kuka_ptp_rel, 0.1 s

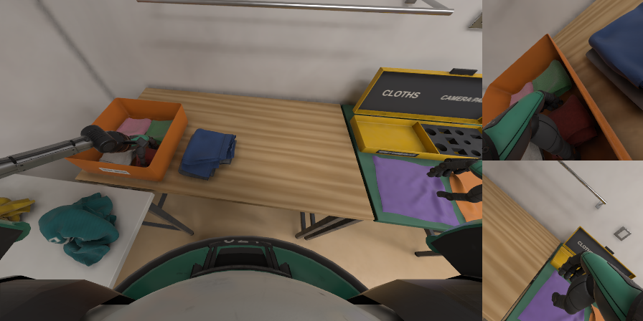R joints 35 137 -85 128 65 17 30, 265 -505 198, 25 0 -97, 97 -1 25, 35, tips 15 22 124, 21 72 126, 4 72 125, -12 72 122, -28 74 109. L joints 52 74 -79 98 55 -37 36, 466 370 29, -11 1 -99, -99 6 11, 96, tips 15 9 124, 21 -102 125, 4 -102 125, -12 -103 122, -28 -101 104. Torso joints 330. Base. Head 0 54. Camera 92 0 573, 54 0 -84, 0 -100 0

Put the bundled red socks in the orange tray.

R: GRIP(35.1)
L: PTP_REL {A1 0.05, A2 0.06, A3 0.05, A4 0.09, A5 0.07, A6 -0.09, A7 -0.04}
L: GRIP(96.0)
